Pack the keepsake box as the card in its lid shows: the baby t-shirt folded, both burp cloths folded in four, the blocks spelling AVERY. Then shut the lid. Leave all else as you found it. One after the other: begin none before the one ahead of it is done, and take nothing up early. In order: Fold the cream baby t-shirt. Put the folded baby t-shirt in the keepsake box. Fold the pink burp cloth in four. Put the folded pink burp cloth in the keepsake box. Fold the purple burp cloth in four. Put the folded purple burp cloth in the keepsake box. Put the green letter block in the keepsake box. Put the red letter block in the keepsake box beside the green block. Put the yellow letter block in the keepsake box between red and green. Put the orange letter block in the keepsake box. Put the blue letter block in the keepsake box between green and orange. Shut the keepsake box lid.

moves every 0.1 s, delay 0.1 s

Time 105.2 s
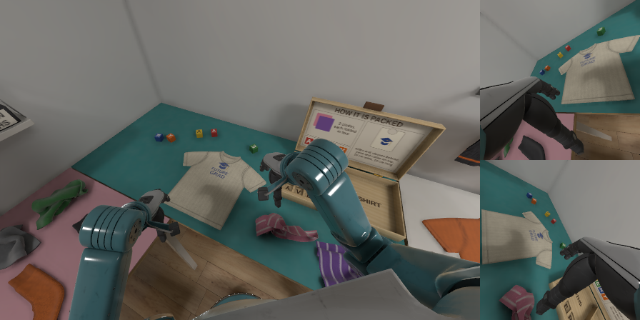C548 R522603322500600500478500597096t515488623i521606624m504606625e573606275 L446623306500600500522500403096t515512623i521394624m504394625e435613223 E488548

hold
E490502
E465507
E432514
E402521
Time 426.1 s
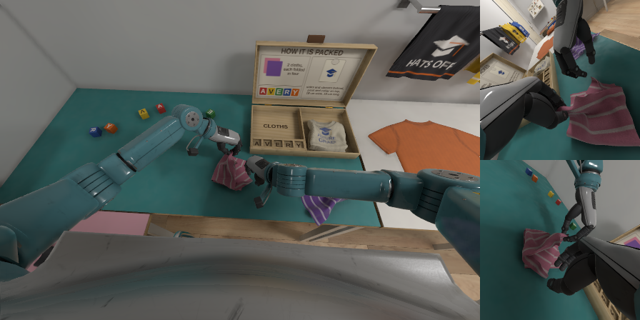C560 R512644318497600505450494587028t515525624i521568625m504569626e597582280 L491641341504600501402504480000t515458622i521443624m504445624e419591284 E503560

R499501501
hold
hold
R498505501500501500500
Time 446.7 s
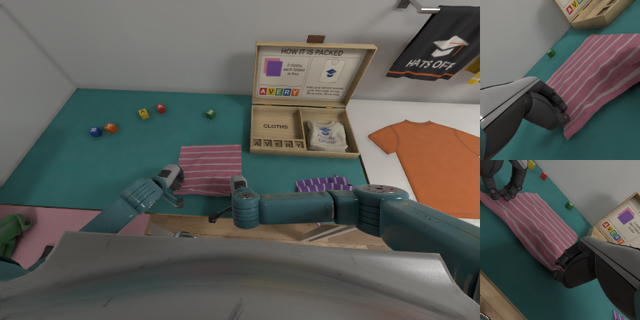C560 R498654305500600500491500600000t515544622i521556624m504554624e574595277 L444655316500600506495506400008t515464624i521441625m504441625e400598231 E503560

L500500500t501502500
hold
Lt501502500
Lt501502500
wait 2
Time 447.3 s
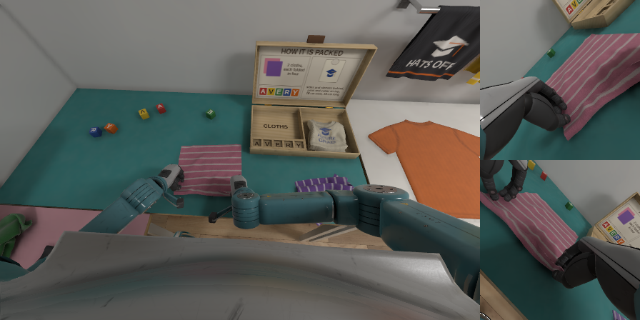C560 R498654305500600500491500600000t515544622i521556624m504554624e574595277 L444655316500600506495506400010t515466624i521441625m504441625e400598231 E503560

hold
L500501500t500501501
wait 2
L500502499t500505500i500496500m500496500
L500502498t500506500
L499501496t500507500i500496500m500496500
L499501496t500509501i500496501m500496501
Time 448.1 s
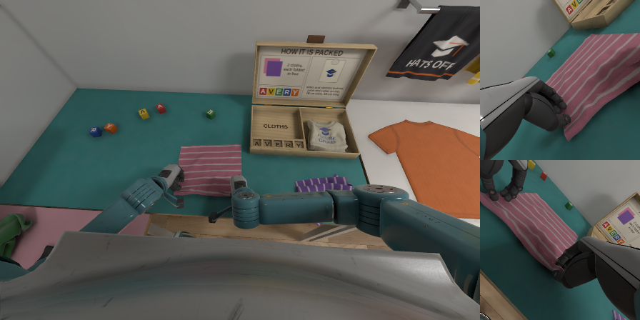C560 R498654305500600500491500600000t515544622i521556624m504554624e574595277 L444655316500600506495506400014t515467624i521438625m504438625e400598231 E503560

L500502496t500510500i500495500m500495500
L500502496t500511500i500495500m500495500
L500502496
L499501496t501511501i500495500m500495500
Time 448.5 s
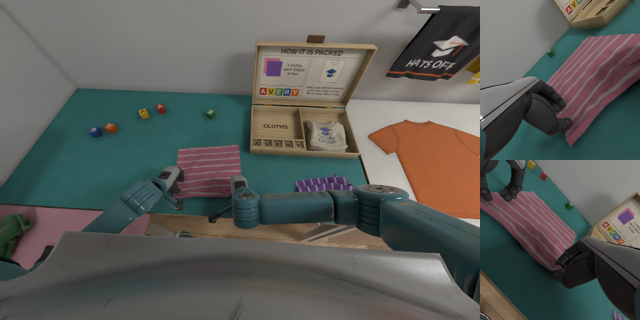C560 R498654305500600500491500600000t515544622i521556624m504554624e574595277 L444655315500600506495506400027t515474624i521433625m504433625e400597229 E503560

L499501496t501511501i500495500m500495500
L500502496t501511500i500494500m500494500
L500502496t500509500i500495500m500495500
L499502495t500509500i500495500m500495500
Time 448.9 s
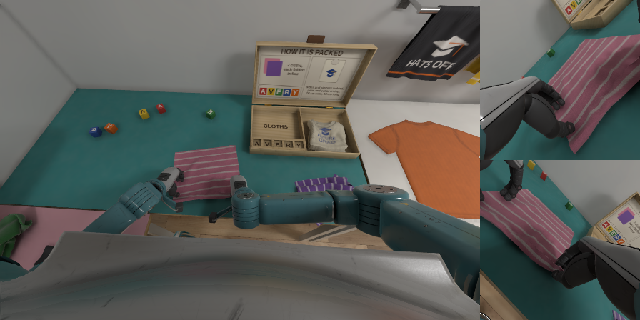C560 R498654305500600500491500600000t515544622i521556624m504554624e574595277 L444655313500600506495506400042t515484624i521427625m504427625e399597228 E503560

L499502496t500508500i500495500m500495500
L499502496t501508500i500495500m500495500
L500501496t501507500i500495500m500495500
L500501496t501507500i500495500m500495500
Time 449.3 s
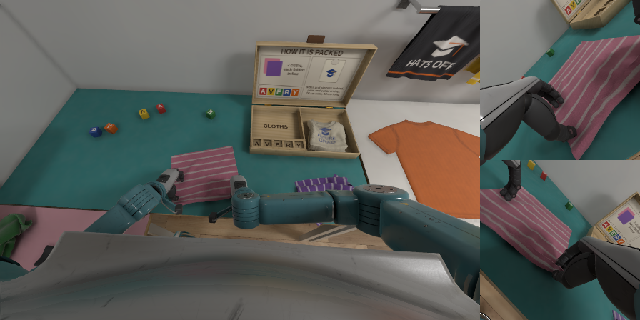C560 R498654305500600500491500600000t515544622i521556624m504554624e574595277 L444655312500600505495505400055t515491624i521421625m504421625e399597227 E503560

L500502496t501506500i500495500m500495500
L500501496t500505500i500495500m500495500
L500501496t500506499i500495500m500495500
L499502496i500496500m500496500
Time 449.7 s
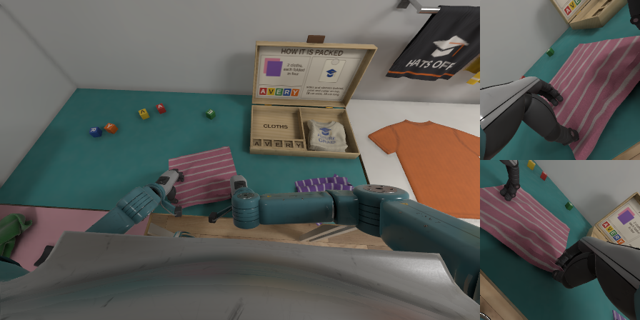C560 R498654305500600500491500600000t515544622i521556624m504554624e574595277 L444655310500600505495505400067t516497624i521415625m504415625e399596226 E503560

Li500497500m500497500
L500501498t500501500
Lt500500501
Lt500499501
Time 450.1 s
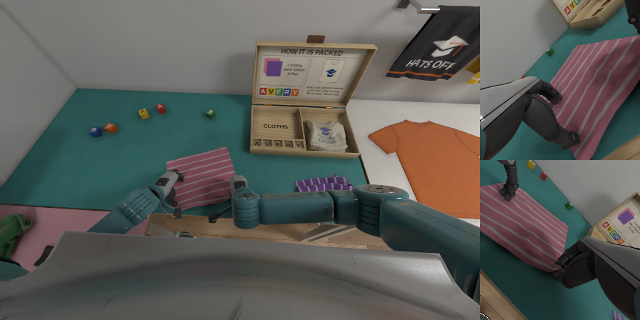C560 R498654305500600500491500600000t515544622i521556624m504554624e574595277 L444655309500600505495505400075t515501623i521411625m504411625e398596225 E503560

Lt500498501
Lt500497501
hold
Lt500495500i500502500m500502500
L500501502t500496500i500503500m500501500
L500501504t500500499i500502500
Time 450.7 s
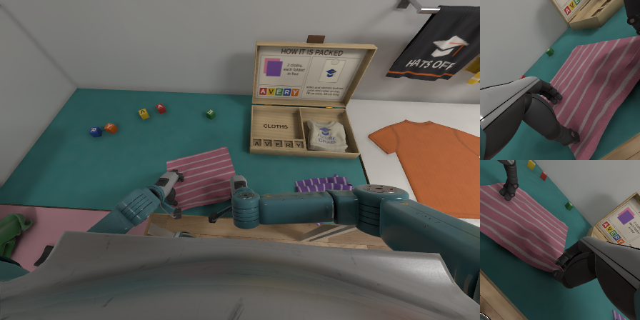C560 R498654305500600500491500600000t515544622i521556624m504554624e574595277 L444655309500600505495505400073t515499625i521411625m504411625e398596225 E503560

L500501505t500496500i500503500m500504500
L500501505t500495500i500505500m500505500
L501500506t500493500i500505500m500505500
L501500506t500490500i500505500m500505500
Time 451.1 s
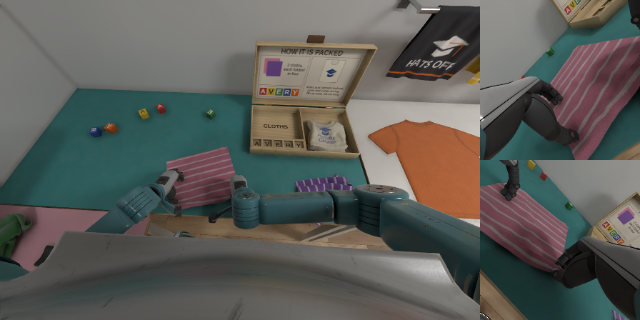C560 R498654305500600500491500600000t515544622i521556624m504554624e574595277 L444655311500600505495505400067t515496624i521415625m504415625e399596226 E503560

L500501505t500494500i500505500m500505500
L500500504t500494500i500505500m500505500
L500500505t500495500i500505500m500505500
L500501506t500491500i500505500m500505500
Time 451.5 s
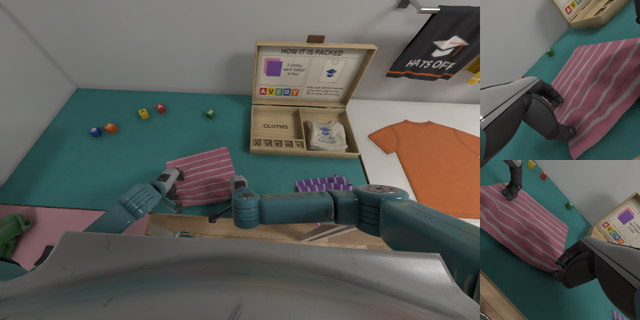C560 R498654305500600500491500600000t515544622i521556624m504554624e574595277 L444655313500600505495505400053t515489624i521421625m504421625e399597228 E503560

L500500505t500496500i500505500m500505500
L500500504t500492500i500505500m500505500
L500500505t500497500i500505500m500505500
L501500505t500492500i500504500m500505500
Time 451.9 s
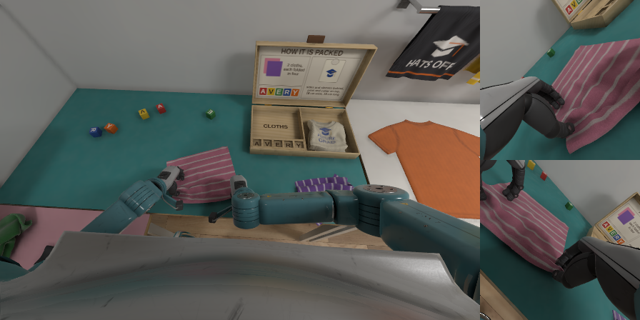C560 R498654305500600500491500600000t515544622i521556624m504554624e574595277 L444655315500600505495505400041t515483624i521427625m504427625e400597229 E503560

L501500505t500497500i500504500m500505500
L500500504t500493500i500505500m500505500
L500501504t500496500m500505500
L500501505t500492500i500505500m500505500
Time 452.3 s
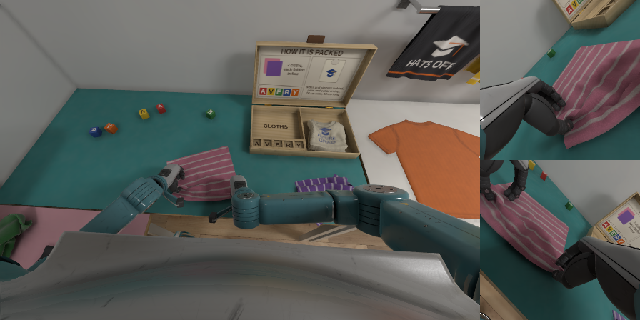C560 R498654305500600500491500600000t515544622i521556624m504554624e574595277 L444655317500600505495505400029t515477624i521433625m504433625e400598231 E503560

L500500505t500496500i500505500m500505500
L500500504t500496500m500504500
Lt500496500i500503500
hold
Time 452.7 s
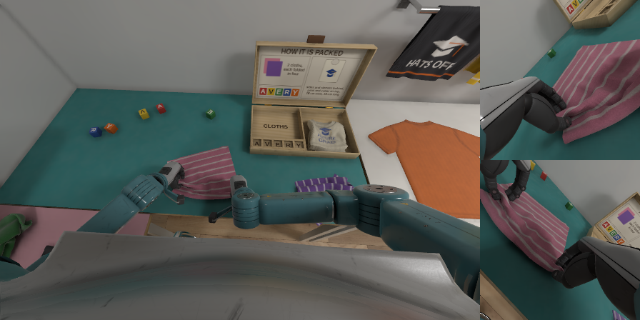C560 R498654305500600500491500600000t515544622i521556624m504554624e574595277 L444655319500600505495505400018t515471624i521438625m504438625e401598233 E503560

Lt501496499i500503499m500502499
Lt500499500i501500500m500501500
Lt500498500i500502500
Lt501493498i500504499m500502499
L500500500499500500500t500500501i500499500m500499500
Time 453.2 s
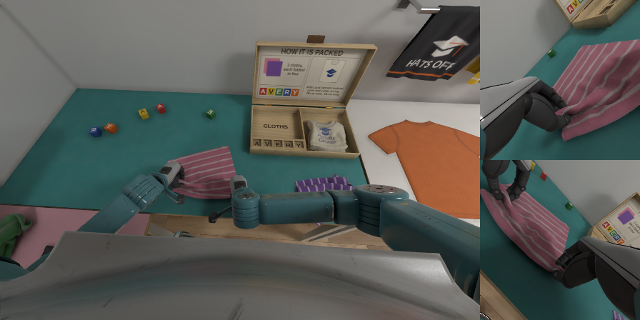C560 R498654305500600500491500600000t515544622i521556624m504554624e574595277 L444655319500600506495506400012t515467624i521440625m504440625e401598233 E503560

L500500501496500501500t500501500
L500501502493500501500
L500501501494500501500
Lt500501500
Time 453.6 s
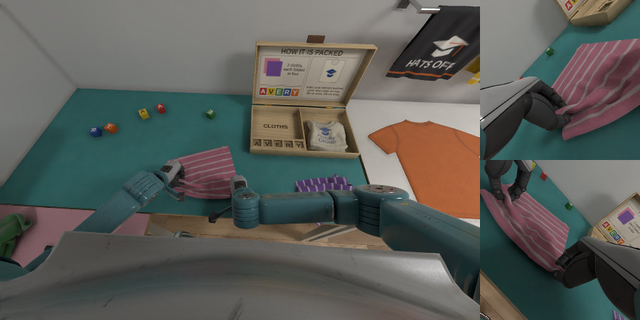C560 R498654305500600500491500600000t515544622i521556624m504554624e574595277 L444655319500600500495500400011t515466624i521440625m504440625e401599235 E503560

hold
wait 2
L500501500
L500502500
L501503500
